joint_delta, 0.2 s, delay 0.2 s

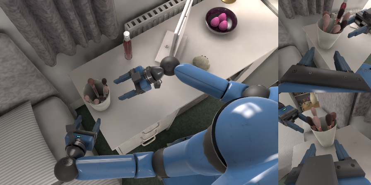R joints -51 35 55 56 -50 -67, 408 420 97, -9 90 -42, 100 10 0, 64. L joints 83 10 99 60 -111 99, 302 559 95, 78 -29 -56, -35 -94 0, 64. Torso joints 506. Camera 50 411 982, 35 -7 -93, -19 -98 0

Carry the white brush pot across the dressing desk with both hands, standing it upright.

R493523448516525481500 L469528452496491470500
